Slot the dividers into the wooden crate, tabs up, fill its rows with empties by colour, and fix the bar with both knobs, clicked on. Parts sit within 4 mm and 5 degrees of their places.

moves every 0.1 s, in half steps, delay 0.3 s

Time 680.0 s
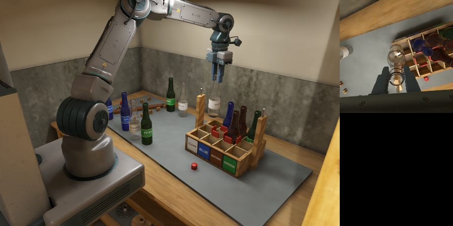C526 R549586497501600500550500413027e468513465

hold
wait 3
R500500503
hold
hold
hold
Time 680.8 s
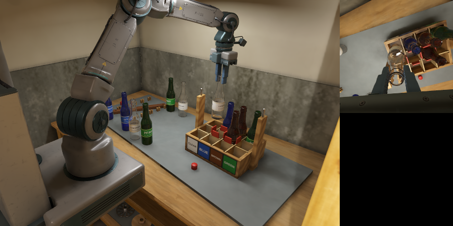C526 R550585492501600500550500413027e469511462

R499510499
R499526499501502499500
R500544500
R500554500
R501564499
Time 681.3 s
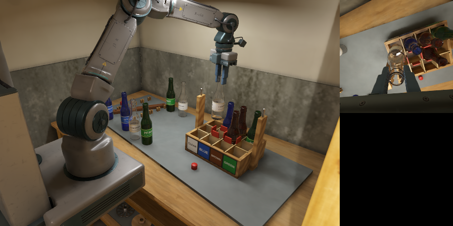C526 R550587493501600500550500413027e469512462

R501568499
R500566500e508522521
R499558501e507522520
R500544500
R499528499
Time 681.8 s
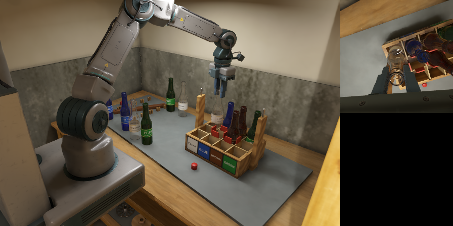C526 R551602493502600501549500413027e470515465

R500512497
hold
hold
hold
R500500500500500500511
